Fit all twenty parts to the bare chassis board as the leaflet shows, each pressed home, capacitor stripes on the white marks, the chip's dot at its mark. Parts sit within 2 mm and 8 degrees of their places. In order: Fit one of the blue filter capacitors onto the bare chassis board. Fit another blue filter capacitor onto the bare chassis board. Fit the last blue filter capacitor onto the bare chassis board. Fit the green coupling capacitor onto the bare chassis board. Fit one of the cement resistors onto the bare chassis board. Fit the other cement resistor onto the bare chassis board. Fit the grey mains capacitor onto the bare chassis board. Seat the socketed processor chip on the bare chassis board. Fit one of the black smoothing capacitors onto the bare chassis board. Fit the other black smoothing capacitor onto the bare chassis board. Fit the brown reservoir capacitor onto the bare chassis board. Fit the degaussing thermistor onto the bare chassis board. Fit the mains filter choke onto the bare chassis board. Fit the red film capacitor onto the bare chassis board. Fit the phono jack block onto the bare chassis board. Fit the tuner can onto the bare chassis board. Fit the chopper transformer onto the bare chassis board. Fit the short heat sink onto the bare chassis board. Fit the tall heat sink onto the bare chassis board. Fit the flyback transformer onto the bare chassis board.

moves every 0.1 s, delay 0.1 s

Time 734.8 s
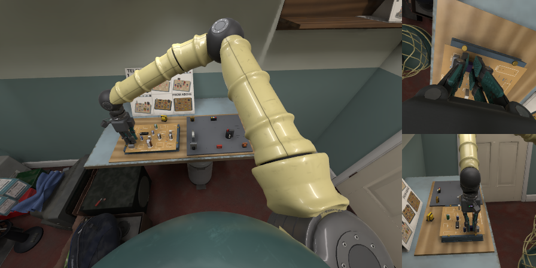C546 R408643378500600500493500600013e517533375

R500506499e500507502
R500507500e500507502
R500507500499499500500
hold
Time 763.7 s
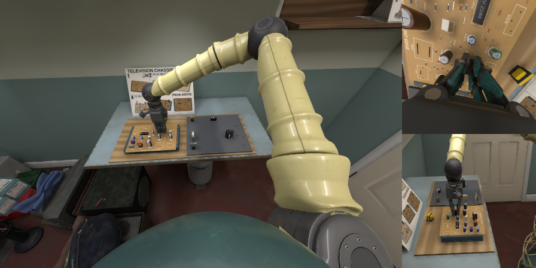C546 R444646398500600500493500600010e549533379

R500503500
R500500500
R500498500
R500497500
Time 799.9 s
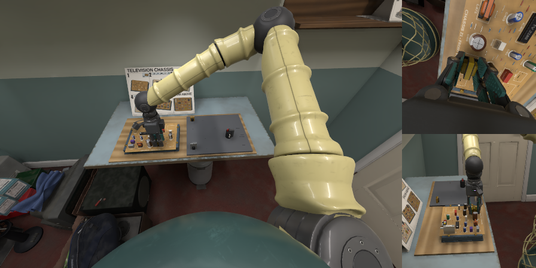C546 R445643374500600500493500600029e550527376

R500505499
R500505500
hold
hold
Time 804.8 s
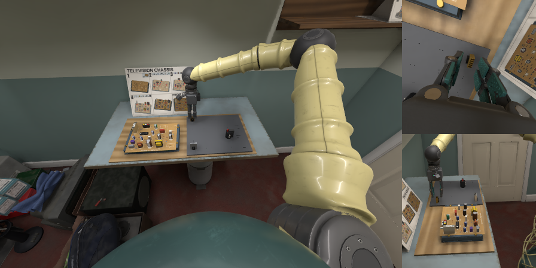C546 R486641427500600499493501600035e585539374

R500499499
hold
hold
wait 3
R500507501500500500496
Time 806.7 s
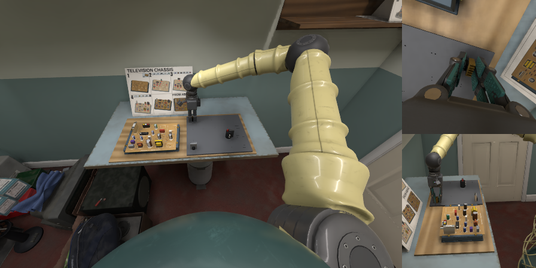C546 R487650428500600500493500600016e584543376

hold
R500499499
R500497499
R500494500
R499492500
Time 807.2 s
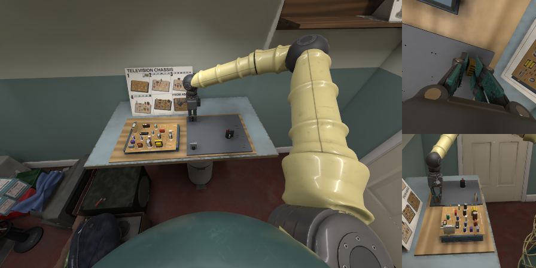C546 R487650428500600500493500600016e584542376

R499494500
hold
hold
R493491496
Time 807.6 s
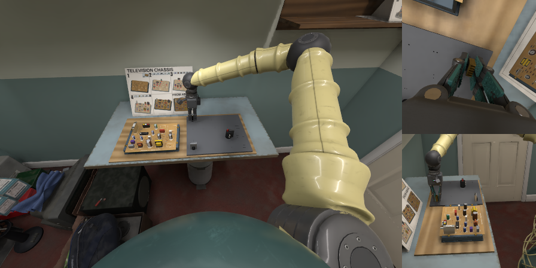C546 R487648428500600500493500600016e584541376

R483483492
R469480486e480489502
R457483481e471490504
R451485479e464490505
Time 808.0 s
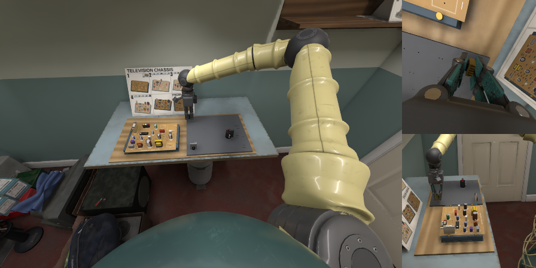C546 R477641424500600500493500600016e576537377

R450486479e462490504
R450487478e462491503
R451490479e461494503
R457501481e463498503
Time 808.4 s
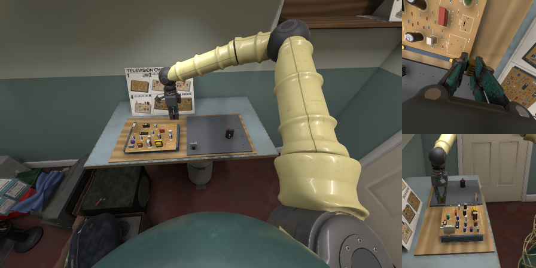C546 R458636416500600500493500600016e563533378

R465512484e468505504
R480517491
R492516497
R500509500
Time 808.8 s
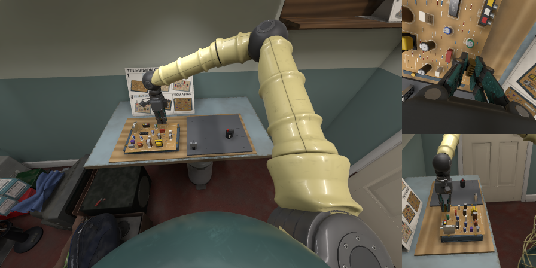C546 R443639410500600500492500600016e550534379

hold
hold
hold
hold
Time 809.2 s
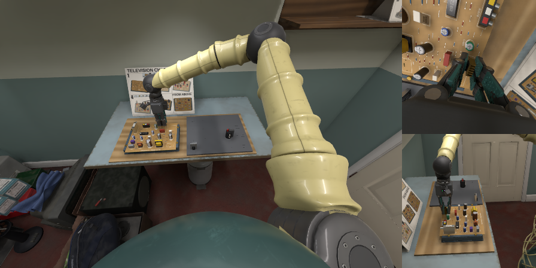C546 R443642410500600500493500600016e549535380

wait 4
R500502499
R501505499
R500506499
R500505499
R500505500
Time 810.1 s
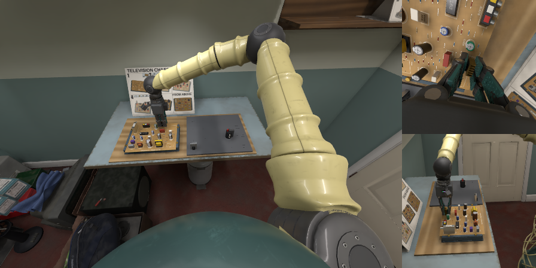C546 R443644410500600500493500600016e549536380

R500505500
hold
hold
R500506500
R500508500
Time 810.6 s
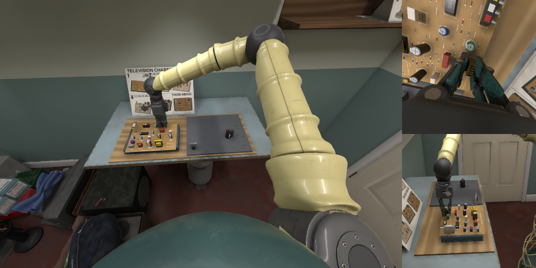C546 R443645410500600500493500600016e549537380

R500511500e499509503
R500513500
hold
hold
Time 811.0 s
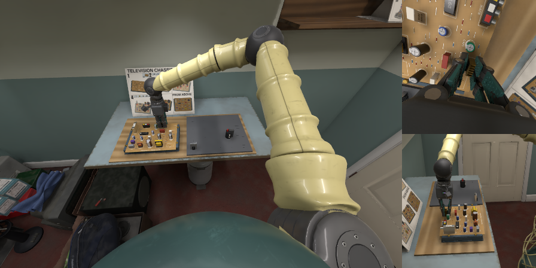C546 R443645410499600500493500600016e549538381

R500508500
R500503500
R500500499
R500498499
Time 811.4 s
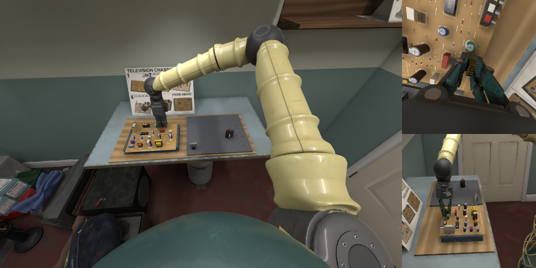C546 R443645410499600500493500600016e549537380

R500497499
hold
hold
R500498500
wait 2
R500498499500500499511
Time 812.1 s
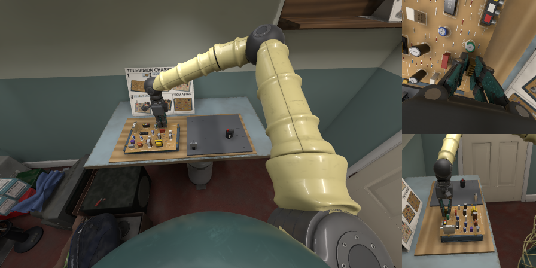C546 R443645410500600500493500600016e549537380

hold
hold
hold
hold
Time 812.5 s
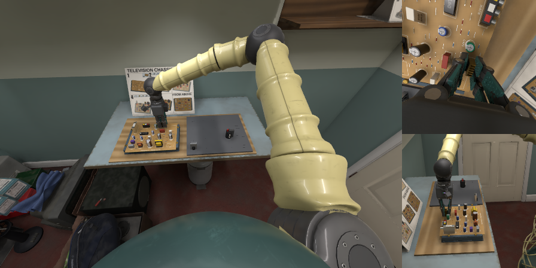C546 R443645409500600500493500600017e549537380

R500499500
hold
hold
hold
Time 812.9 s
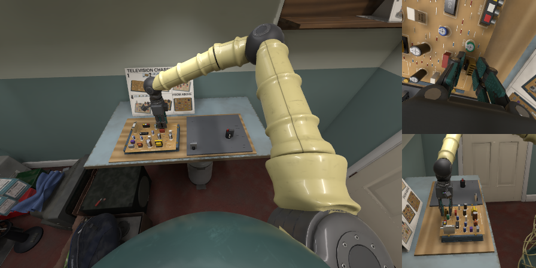C546 R444645410500600500493500600027e549536380

hold
R500489499
R501477498
R510467491e518485494
R520466483
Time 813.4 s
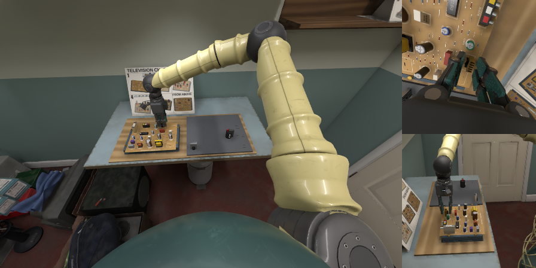C546 R444638409500600500493500600027e552532378

R531476476
R537490470499500500508e540488490
R539500467e542494491
R540503467e541497491
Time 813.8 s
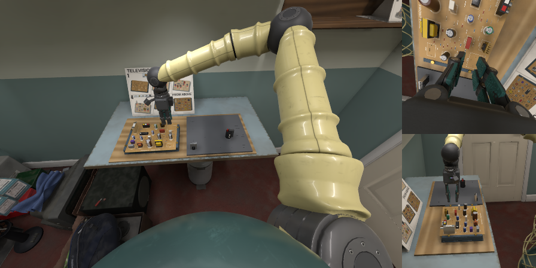C546 R455630400500600501493499600028e565527375

R540504467e540498490
R540505467e539497488
R540505466e539499487
R540505467e539501487
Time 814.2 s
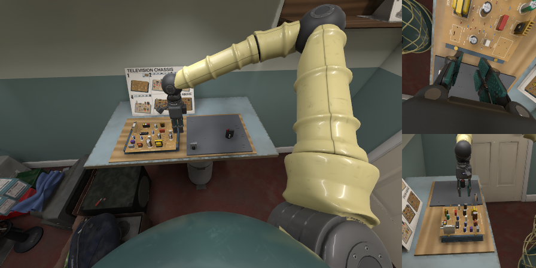C546 R472631385499600500493500600035e582525370

R536506470e535504488
R530508475e529505490
R519511484500500499500e517506495
R509511493
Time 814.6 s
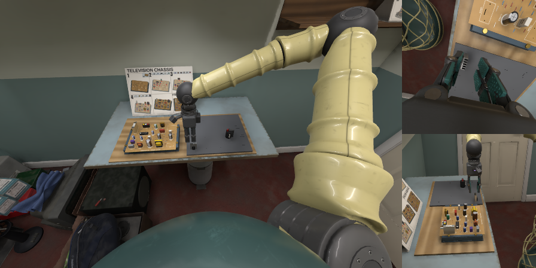C546 R487634372499600500493500600035e597526365

R502508498
R500503499
hold
hold
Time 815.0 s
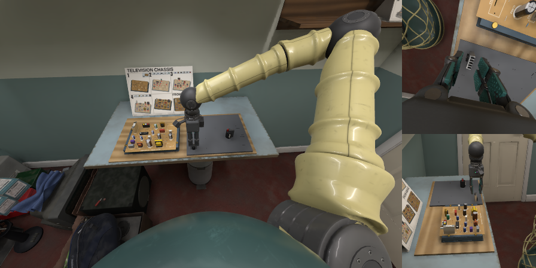C546 R490637371500600500493500600035e599528364

hold
hold
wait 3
R499509500500500500496
R498518501
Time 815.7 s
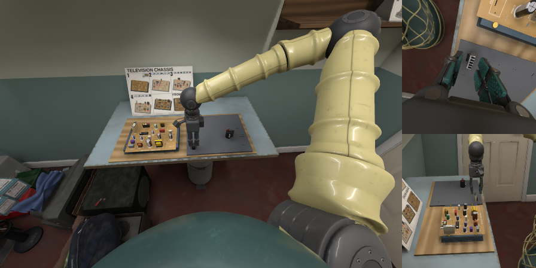C546 R490638371500600500493500600031e598528365

R498524501
R499524500e494512508
R500518500
R500512500
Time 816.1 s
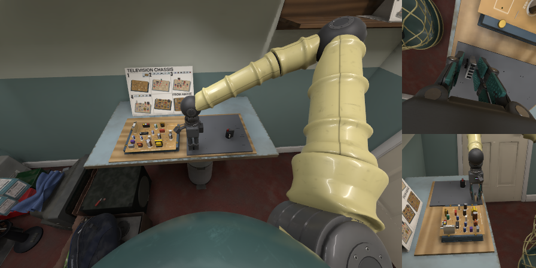C546 R490648371500600500493500600031e595532368

R499506500
hold
hold
R500500499500500500469
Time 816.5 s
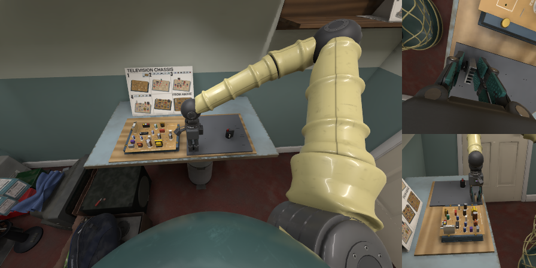C546 R489649371500600500493500600031e594533369

hold
hold
hold
R500499500
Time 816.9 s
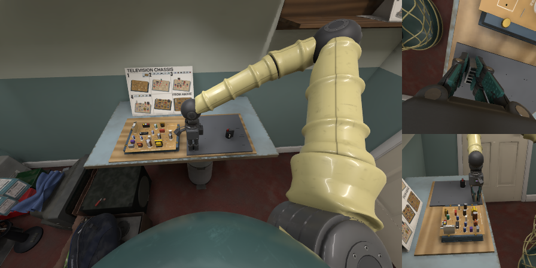C546 R489650371500600500493500600016e594533369

R500498500
R500497500
R500494500
R499492500
hold
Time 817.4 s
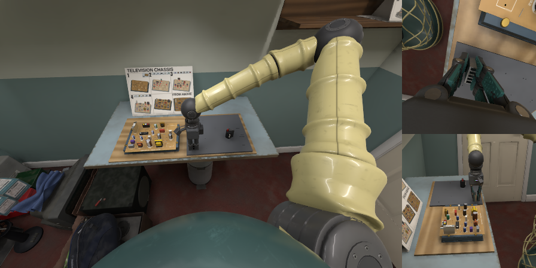C546 R490648371500600500493500600016e595532368

hold
hold
R496490500
R489481500
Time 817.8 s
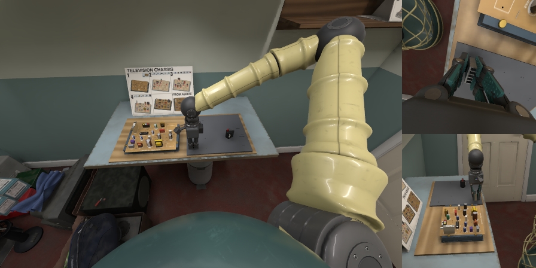C546 R489647371500600500493500600016e595531368

R475480502e481490504
R461485504e466492510
R453490506e455492512
R452493505e454494511
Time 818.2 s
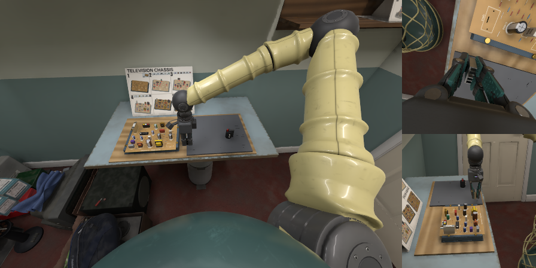C546 R479640372500600500493500600016e586527370

R457497504e459497509
R464502503e466502508
R479507503e479504505
R492510501
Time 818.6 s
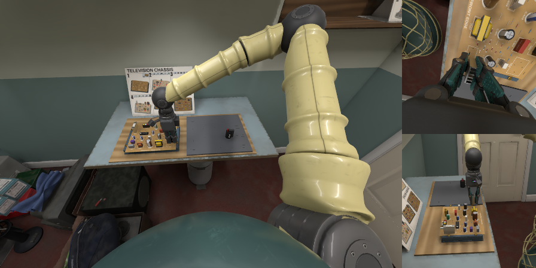C546 R461639374501600500493500600016e568526374

R499507500
R500502500
hold
hold
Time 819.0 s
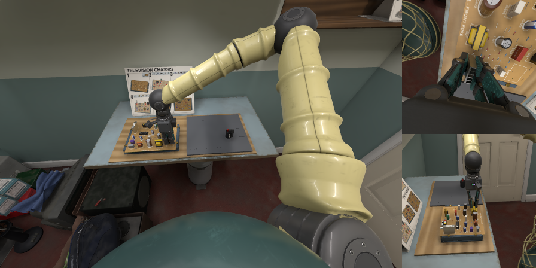C546 R459641375500600500493500600016e565527375

hold
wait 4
R499502499500499500500
R499505499
R500506499
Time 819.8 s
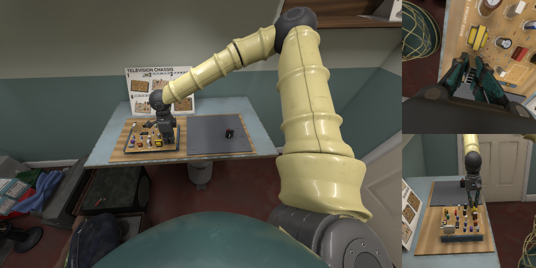C546 R459642375500600500492500600016e564527375

R500505500
R500505500
R500505500
hold
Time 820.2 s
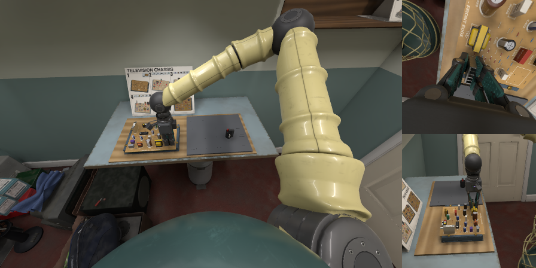C546 R459644375500600500492500600016e564528376

hold
R500505500
R500508500
R500511500
R500513500
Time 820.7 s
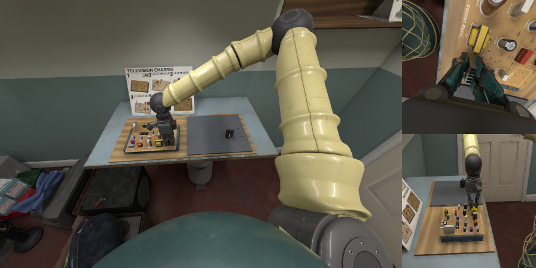C546 R458644375500600500492500600016e563528376

hold
hold
R500508500
R500503500e502504502
R500500500
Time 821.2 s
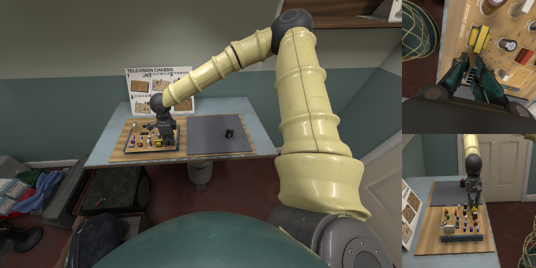C546 R459645375500600500492500600016e564528376

R500497500
hold
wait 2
R500498500
hold
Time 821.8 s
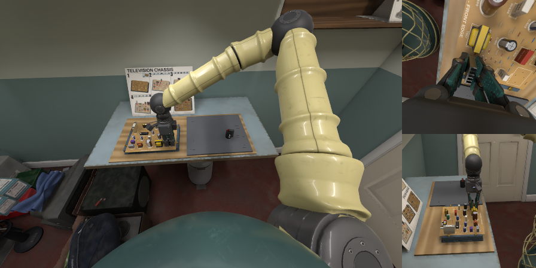C546 R459645374500600500492500600016e564529376

hold
R500498500500500500510
hold
hold
hold
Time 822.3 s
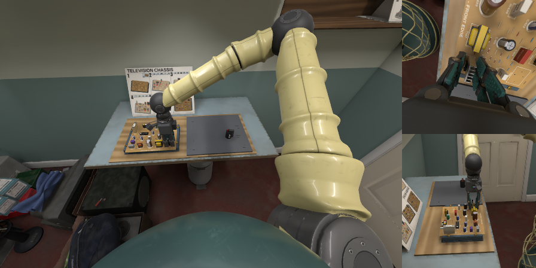C546 R459645375500600500492500600026e564528376

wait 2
R500492500
R500483500
R500477499e508491495
R501475499e510491494
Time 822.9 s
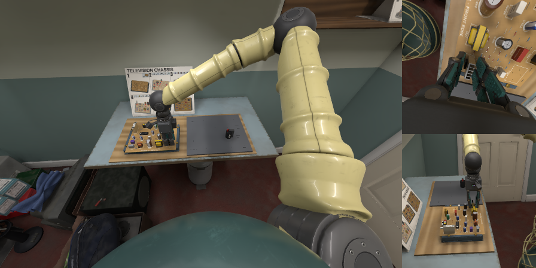C546 R459640375500600500492500600026e566526374

R510477502e517492493
R521480505e527494492
R535485508e540498490
R545491511500500500530e548503488
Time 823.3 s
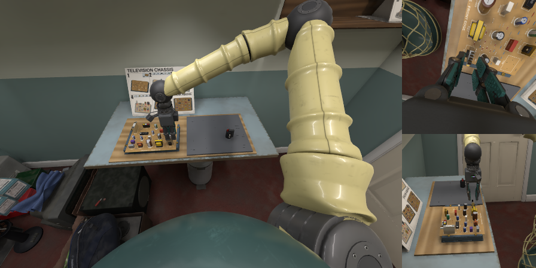C546 R465630376500600500492500600026e578523370

R549496512e552508486
R549499512e551511485
R550501511e549513484
R550501511e549514482
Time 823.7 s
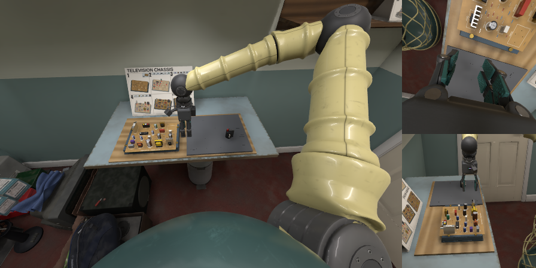C546 R484628380499600500492500600056e595526365

R551501512e548516480
R550501512e548518478
R550501512e546520477
R550502512e545522475
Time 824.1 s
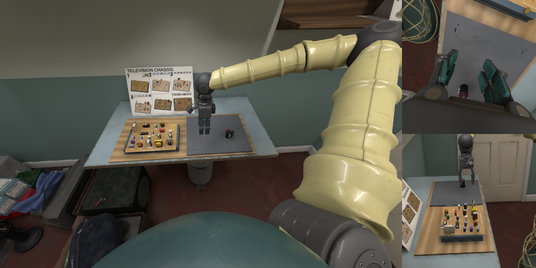C546 R505629385499600500492500600056e617533356

R550501512e542524474
R549501512e540526473
R545503511e535526475
R538505509
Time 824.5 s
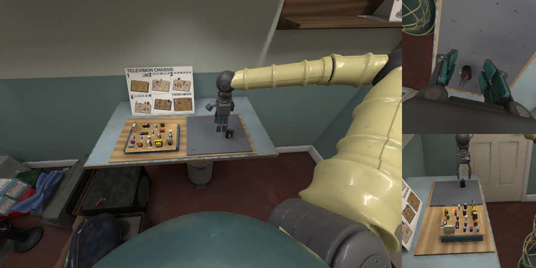C546 R527629390499600500492500600056e636544345

R524508506
R511510503
R503507501
hold
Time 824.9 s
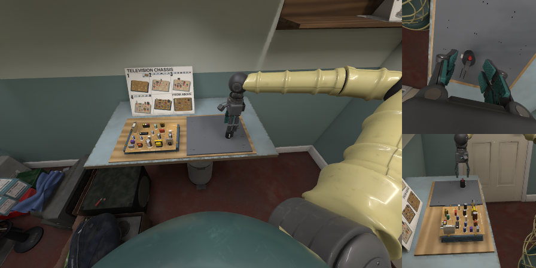C546 R539633393500600500492500600056e644552338

R499500500
hold
hold
hold
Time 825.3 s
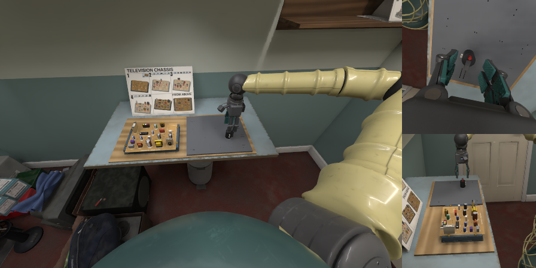C546 R539634393500600500492500600056e644551339

hold
R499499499
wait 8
R499508500500500500496
R499516499
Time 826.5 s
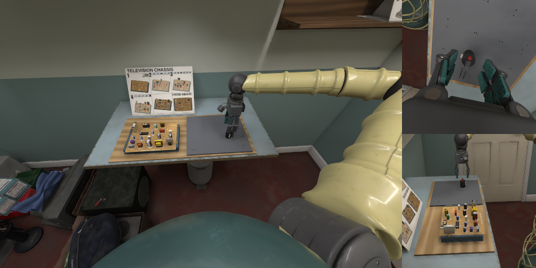C546 R539634393500600500492500600056e643551339

R499521499
R500521500500501500500
R500521500
R499520500
